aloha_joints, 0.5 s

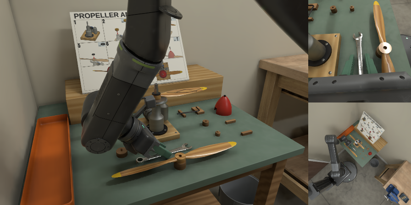R joints -48 66 83 -33 69 -23, 477 214 17, 4 -71 -71, -100 -6 0, 26. Torso joints 494. Base. Camera 17 411 396, 85 -32 -42, -35 -94 -1
[-0.838, 1.160, 1.441, -0.570, 1.212, -0.398, 0.23, 0.494, 0.000, 0.000, 0.000]

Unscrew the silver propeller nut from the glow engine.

[-0.774, 0.991, 1.431, -0.334, 1.220, -0.068, 0.23, 0.494, 0.000, 0.000, 0.000]
